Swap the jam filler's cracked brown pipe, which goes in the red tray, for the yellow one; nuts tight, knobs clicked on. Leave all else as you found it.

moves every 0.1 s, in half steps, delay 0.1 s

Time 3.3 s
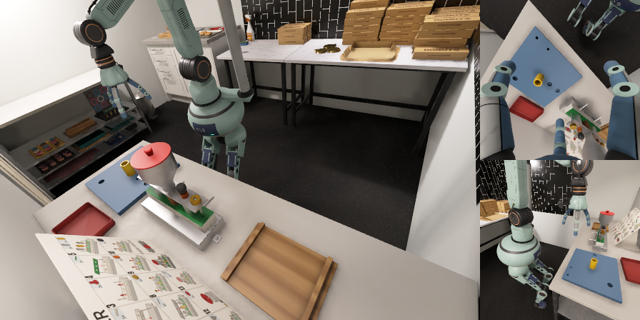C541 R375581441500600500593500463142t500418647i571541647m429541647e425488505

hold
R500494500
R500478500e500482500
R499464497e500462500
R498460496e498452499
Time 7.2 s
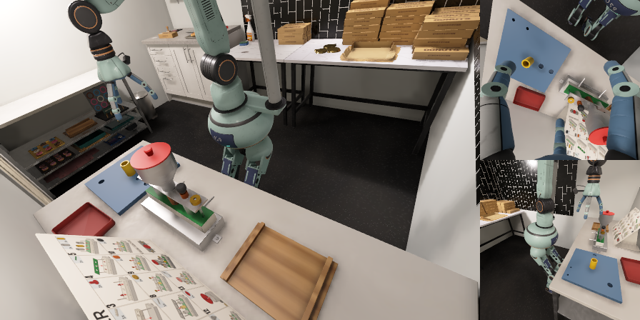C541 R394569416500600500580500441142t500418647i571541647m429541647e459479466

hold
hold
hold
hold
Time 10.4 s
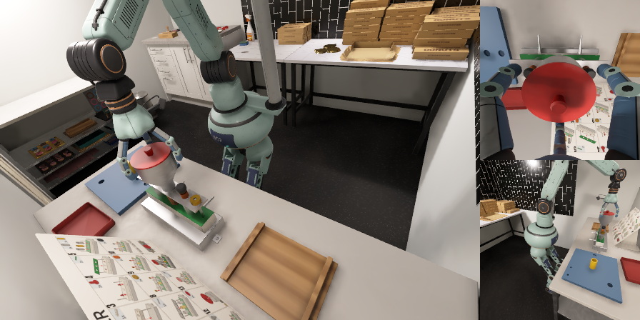C541 R426586356500600500541500409129t500426646i562536647m438536647e448490433

R500516500t500503500i499500500m501500500
Rt500499499
Rt500496499
Rt500503500i498499499m502499499
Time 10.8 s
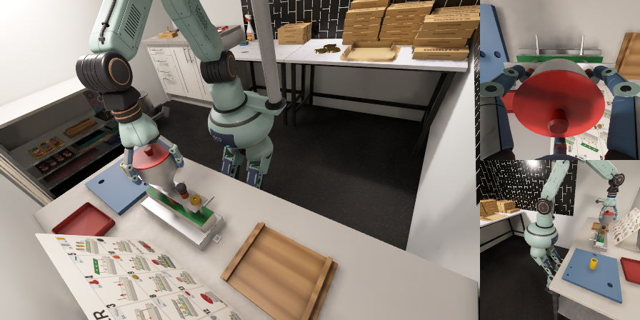C541 R426590356500600500541500409120t500431647i559534648m441534648e448491431

Rt500506500i497498499m503498499
Rt500507500
Ri496497500m504498500
Ri495497500m505497500
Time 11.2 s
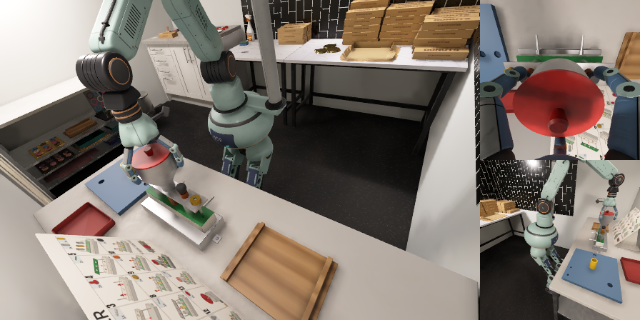C541 R426590356500600500541500409115t500436647i557533646m443533646e448491432

Ri495497500
Rt500502500i495497500m505497500
Rt500503500i495497500m505497500
Rt500503500i495497500m500499500
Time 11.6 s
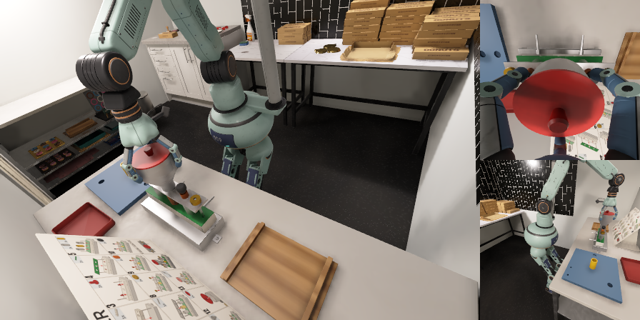C541 R426590356500600500541500409105t500438647i551530646m448530646e448491432

Rt500503500i495497500
Rt500504500i495497500
Rt500504500i499500500
Rt500499500i499499500m502500500
Rt500510500i486491499m516491500
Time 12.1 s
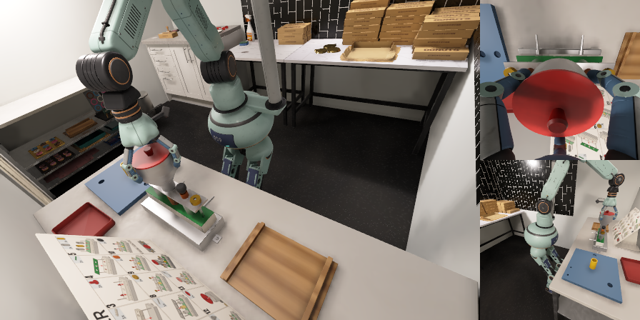C541 R426590356500600500541500409100t500442647i547528646m447530646e448491431

Rt500521498i471483494m530483496
Rt500531496i462478489m539477492
hold
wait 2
R500486500
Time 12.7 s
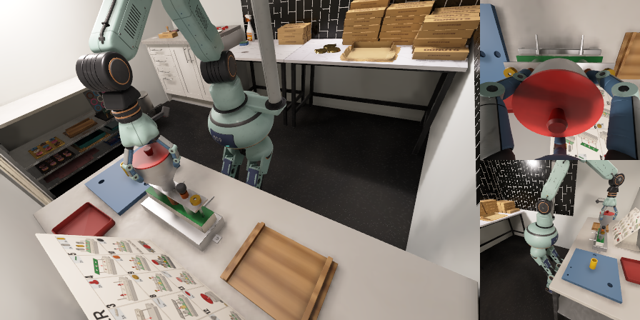C541 R426590356500600500541500409096t500443647i545526646m450529646e448491432

R500472500
R500454500
R499438502
R495418501
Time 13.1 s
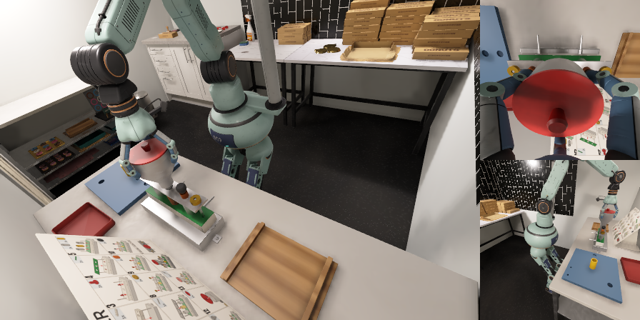C541 R426585356500600500541500409096t500443647i545526646m450529646e448490433

R483408506
R451434520
R419466536500502500500
R402490543
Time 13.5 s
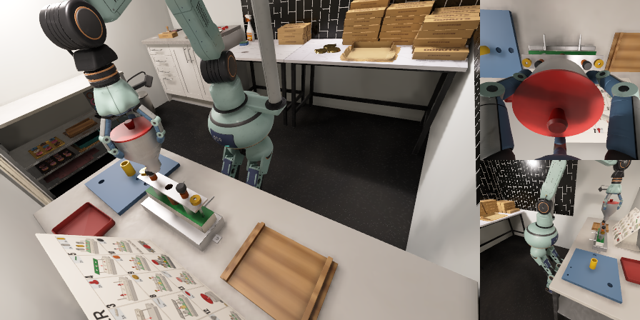C541 R422569358500600500541500409096t500443647i545526646m450529646e448487438

R399502543
R398506545
R401506544
R402512543
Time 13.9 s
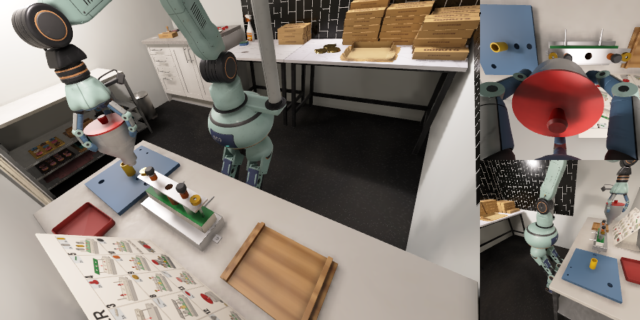C541 R400568368501600500541499409096t500443647i545526646m450529646e443487441

R402520543
R404530542
R409538542
R413550540
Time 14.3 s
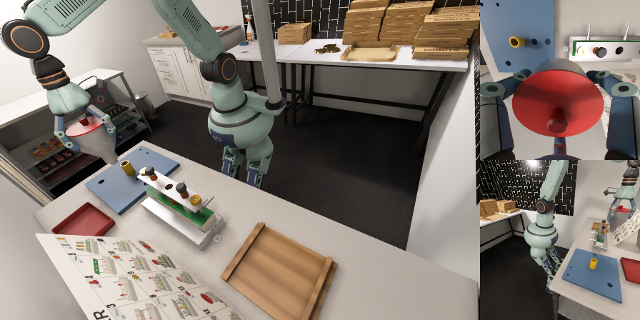C541 R381572376501600500541499409096t500443647i545526646m450529646e435490440

R416556537
R417560535
R421562533
R431568532
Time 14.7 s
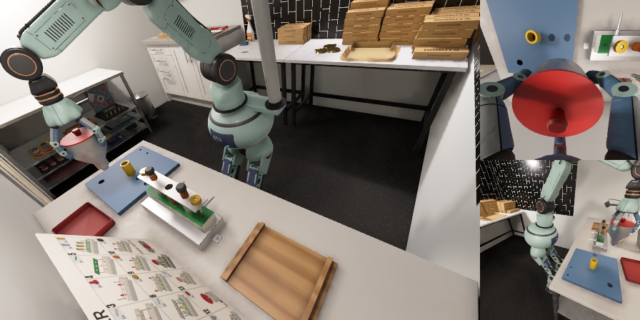C541 R360585385501600500541500409096t500443647i545526646m449529646e423497437

R449566524
R471556514
R491538504
R500518500
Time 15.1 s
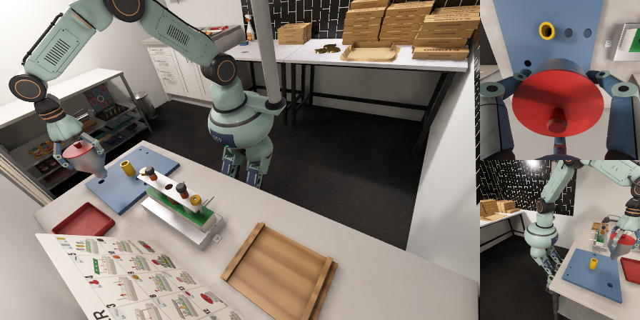C541 R348599390500600500541500409096t500443647i545526646m449529646e414504435

R502502501
hold
hold
hold
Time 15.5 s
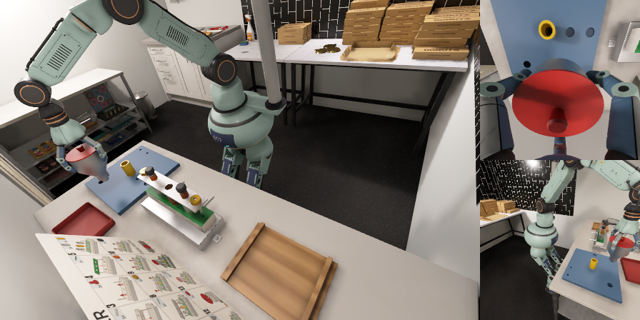C541 R348602390500600500541500409096t500443647i545526646m449529646e413505435

R489500507
R473500519
R452504535
R438506547
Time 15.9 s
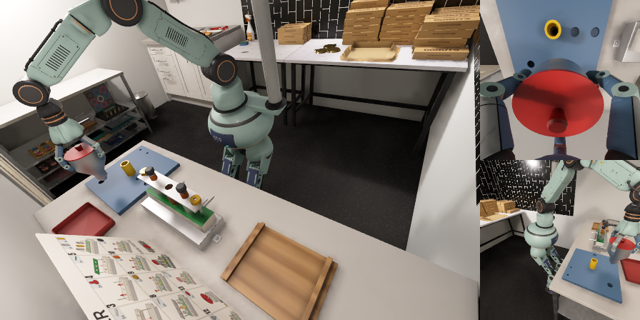C541 R344602393500600500541500409096t500443647i545526646m449529646e412506435

R426506557
R424512556
R437534545
R462554529
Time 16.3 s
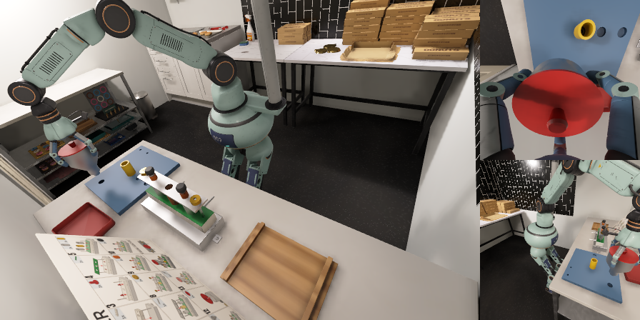C541 R328605405500600500540500409096t500443647i545526646m449529646e402512439

R482554515
R496540502
R503526499
R503516499m537477491
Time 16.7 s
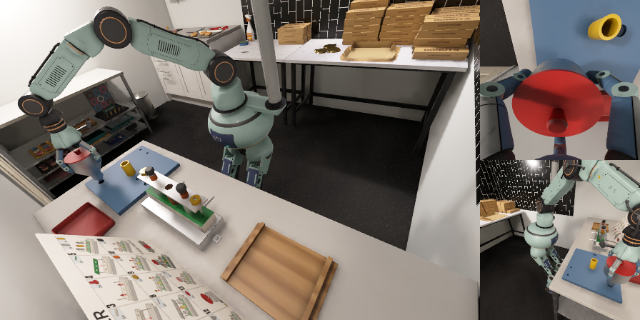C541 R324616407500600500541500409096t500443647i545526646m449529646e397518439

R500514500
R500512500
R502508501
hold
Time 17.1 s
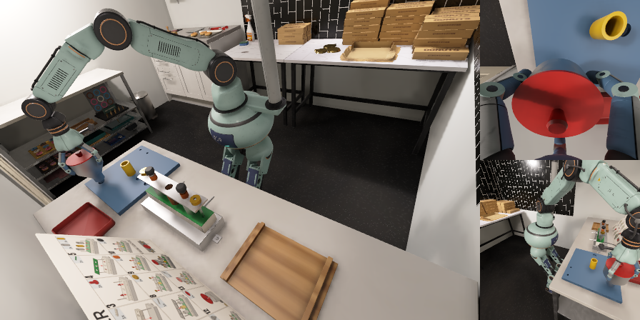C541 R324618407500600500541500409096t500443647i545527646m449529646e396519439

hold
R500500500
R500494500
R501494498
R500494496
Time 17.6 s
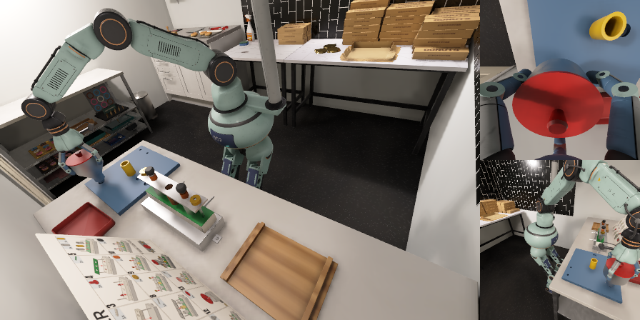C541 R324618407500600500541500409096t500443647i545527646m449529646e396519439

R502498497
R501502498
R500504500
R500506500
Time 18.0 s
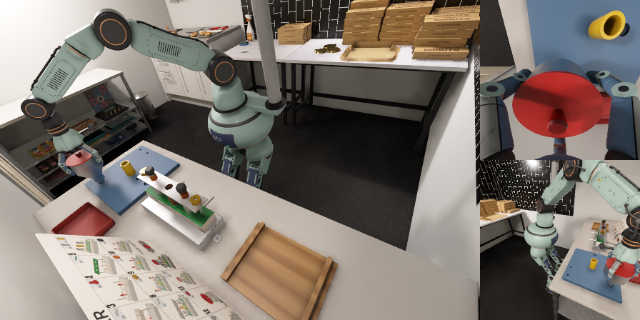C541 R324618406500600500541500409096t500443647i545527646m449529646e396519438

hold
hold
R502498501
hold
hold
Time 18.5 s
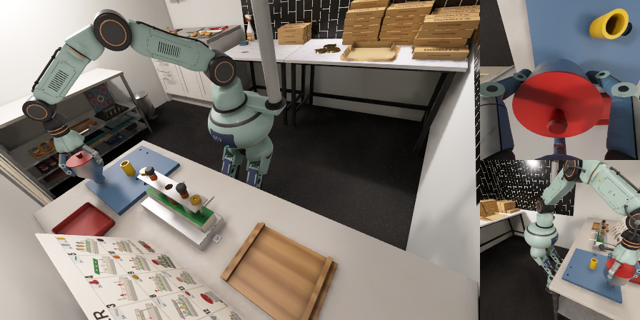C541 R324619406499600500541500409096t500443647i545527646m449529646e396520438

hold
R500502500t500529496i465478490m537478492
R500508500
R502510501
R502512501t500522498i473483494m528483496
Rt500507500i491494499m510494500
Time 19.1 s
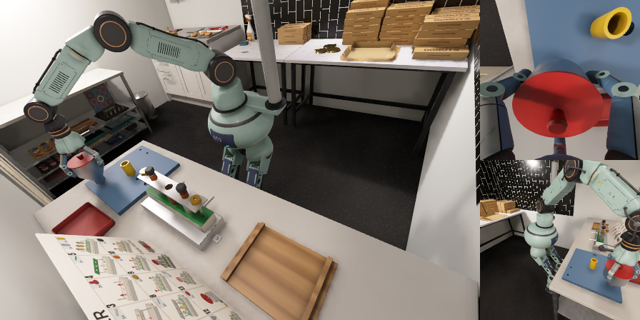C541 R324621406500600500541500409096t500443647i545526646m449529646e396521438

Rt500499500i501501500m499500500
Rt500497500i503502500m497501500
Rt500495500i504502500m496502500
Rt500486500i516509500m489507500
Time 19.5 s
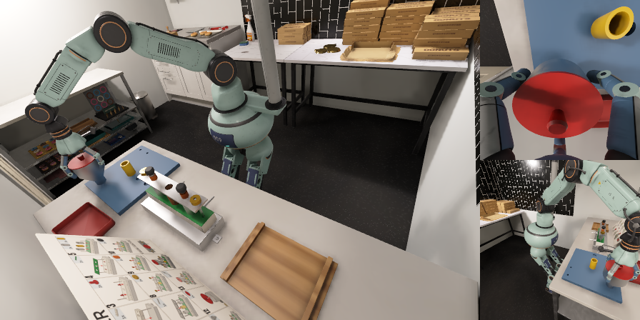C541 R324622406500600500541500409102t500440647i547528646m446530646e395521438

Rt500489500i514507500m488508500
Rt500494500i510505500m495504500
Ri502501500m501500500
Rm504498500
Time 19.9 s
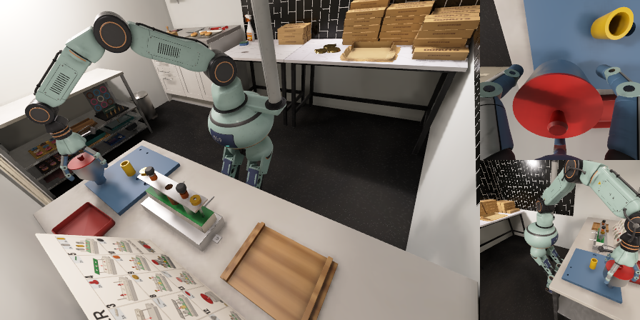C541 R324622407500600500541500409127t500429647i561535647m436537646e395521438

R500498500
R500484500
R500464500
R500436500
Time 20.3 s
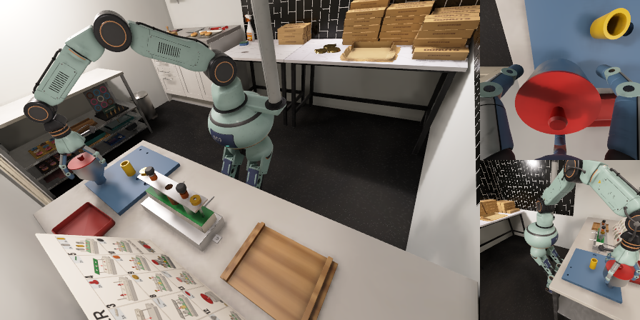C541 R324619406500600500541500409124t500430647i561535647m439535647e396520438

R504414498
R525414489
R551430476t500505500i496497500m505497500
R576454465t500511500i490494500m511494500
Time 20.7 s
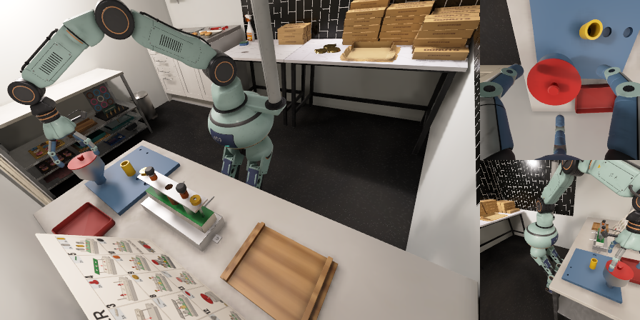C541 R328603405500600500540500409124t500430647i560535647m440535647e401513440

R592474456m511494500
R600482454t500508500i490495500m511494500
R600484454t500505500i490494500m511494500
R600484454t500505500i490494500m511494500
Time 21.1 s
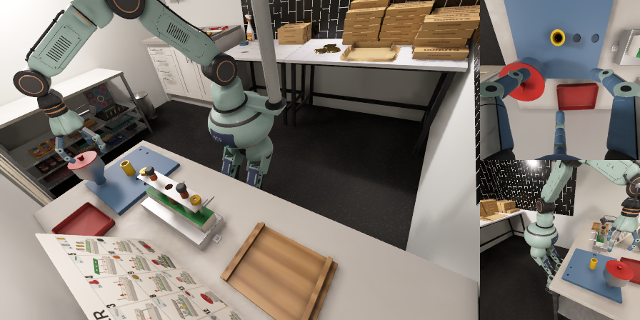C541 R348597396499600500540500409098t500441647i549529647m452528646e414502439

R598484455t500506500i490494500m510494500
R597484456t500508500i490494500m510494500
R599484453t500508500i490494500m510494500
R598484455t500509500i489494500m510494500
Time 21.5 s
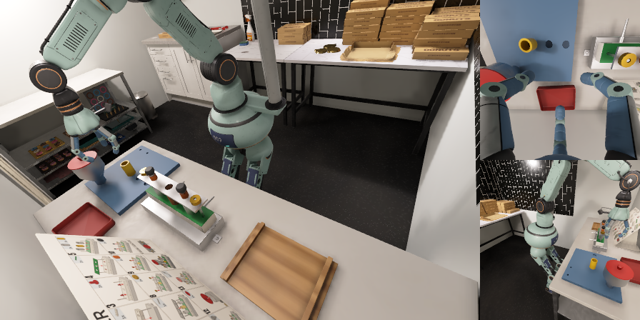C541 R370593386499600500540500409074t500449647i537521647m464521647e427494438

R597484456t500511500i489494500m510494500
R600484454t500512500i490495500m504497500
R598484455t500512500i495497500m504497500
R598484455t500513500i497498500m503498500
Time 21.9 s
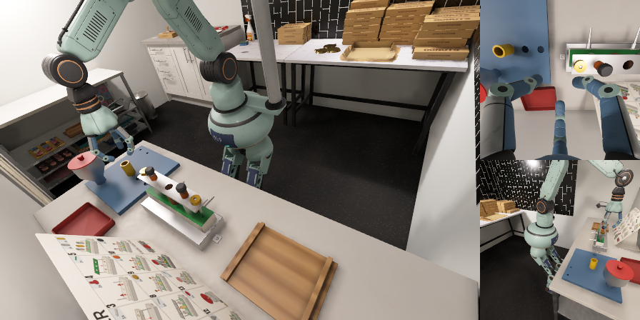C541 R392590376499600500540500409049t500462647i525515647m474515647e437490439

R592490456t500506498i491495497m510495497
R572518467t500504500i499499500m502499500
R543548481t500507498i491495497m508495497
R519558490t500515495i485491492m515491493
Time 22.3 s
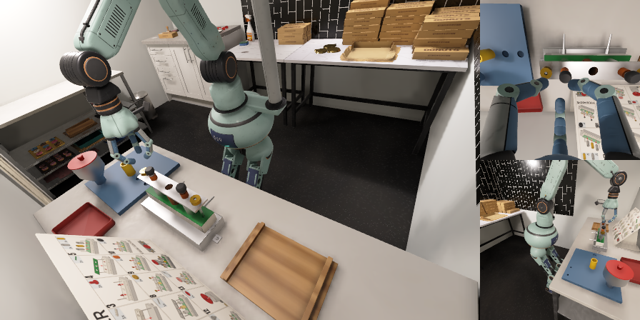C541 R409591369499600500540501408035t500471646i521512646m479512646e443489438

R504556498t500500501i503502500m497502501
R499544502t500495502i508505503
R499532502
R501524503t500503501i500500502m495503506
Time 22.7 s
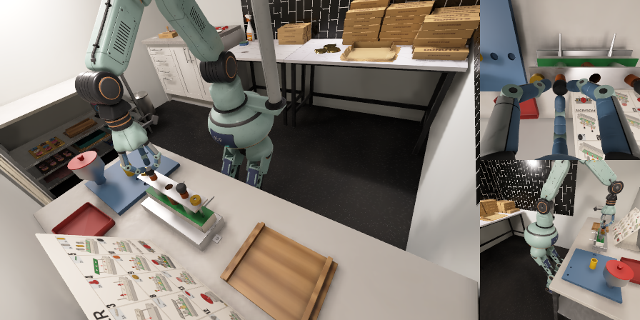C541 R410601367499600499540500409027t500474646i520512645m487507640e442491433

Rm493504507
Rt500505500
R502520504t500506500i496497500m493504508
Rt500505500i496497500
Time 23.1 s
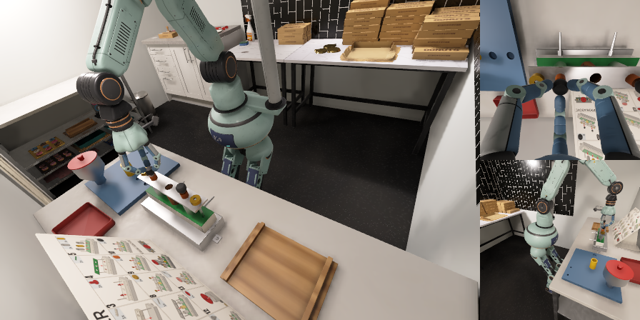C541 R410601367499600499540499409021t500479647i519511647m489506639e442491433

Rt500505500i500499500
Rt500500499
Ri500500499
hold
Rt500507498i493496497m494504506
Rt500508498i492495497m495503506
hold
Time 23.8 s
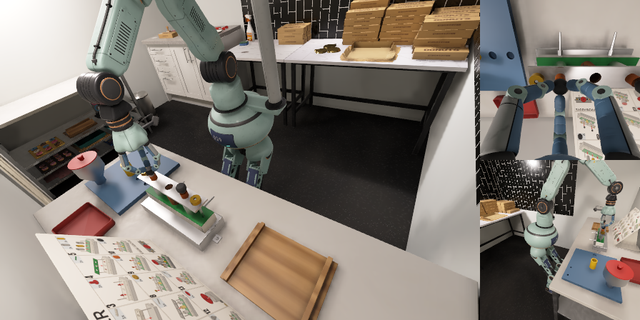C541 R410601367499600498540499409018t500482646i517510646m489506639e442491433

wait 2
R502508504t500503499i497498499m498501503
R502494504t500500499i500499500m501500500
R501484503t500497500i503501500m499501500
R500476500t500493500i505503500m497502499
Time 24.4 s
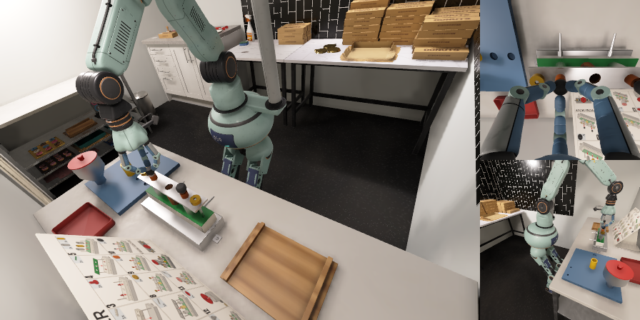C541 R411600368500600499540500409017t500484646i516509646m488507640e442491433

R500480500t500488501i508505501m489506504
Ri507504500m490505505
Rm492504505
Rm495503504
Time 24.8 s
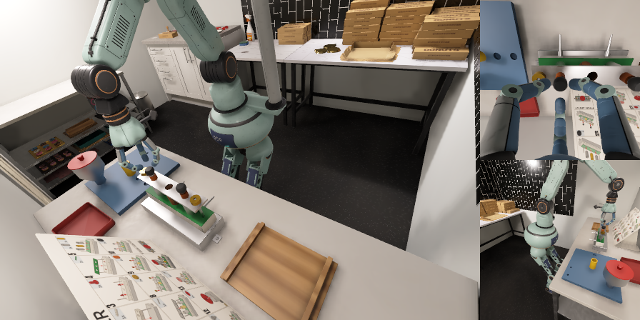C541 R411597368500600500540500409035t500473647i523513647m481511643e443490435

hold
Rm498501501
hold
hold
R500516500
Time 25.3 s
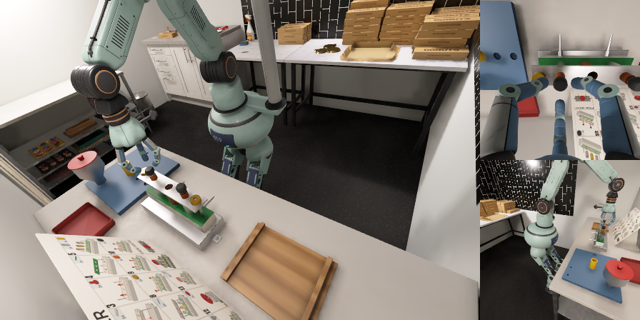C541 R411597368500600500540500409041t500471647i525514646m476514646e443490435

R500530500
R500532500
R500528500
hold
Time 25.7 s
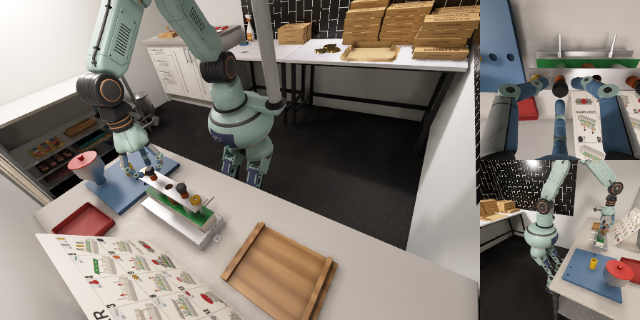C541 R411602368500600500540500409042t500471647i525514646m476514646e442491433

R500504500
hold
Rt500506499i496498500m504498500
hold
hold
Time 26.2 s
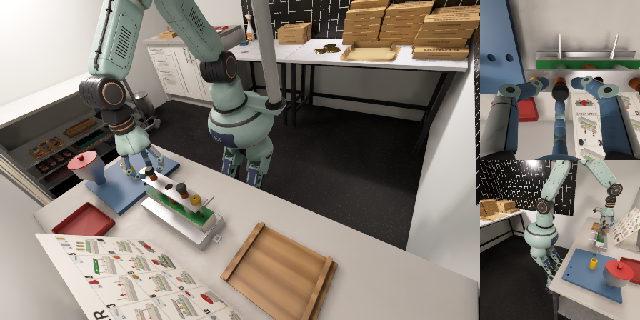C541 R411604368500600500540500409040t500472647i524514646m476514646e441492432

Rt500504500i496498500m504498500
Rt500504500i496498500m504498500
Rm504498500
Rt500504500i496498500m499500500
